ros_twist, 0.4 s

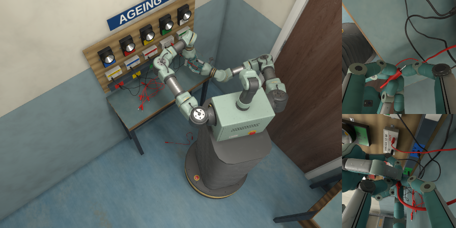R 549 120 979, 64 77 2, -22 21 -95, 8, tips 0 -12 147, 9 7 147, -10 6 146. L 567 134 973, 0 0 -100, 90 44 0, 11, tips 0 14 131, 13 -6 132, -11 -6 131. Base. Camera -465 433 2298, 45 -6 -89, -21 -98 -3

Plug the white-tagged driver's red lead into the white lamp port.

right_twist: {linear: {x: 0.000, y: 0.000, z: 0.000}, angular: {x: 0.00, y: 0.00, z: 0.00}}
right_gripper: {position: 0.000}
right_thumb: {thumb_x: 0.000, thumb_y: -0.003, thumb_z: 0.002}
right_index: {index_x: -0.002, index_y: -0.002, index_z: -0.002}
right_middle: {middle_x: 0.000, middle_y: 0.000, middle_z: 0.000}
left_twist: {linear: {x: 0.000, y: 0.000, z: 0.000}, angular: {x: 0.00, y: 0.00, z: 0.00}}
left_gripper: {position: 0.011}
left_thumb: {thumb_x: 0.000, thumb_y: 0.008, thumb_z: 0.002}
left_index: {index_x: 0.022, index_y: -0.013, index_z: 0.015}
left_middle: {middle_x: -0.007, middle_y: 0.002, middle_z: 0.003}
cmd_vel: {linear: {x: 0.000, y: 0.000}, angular: {z: 0.000}}
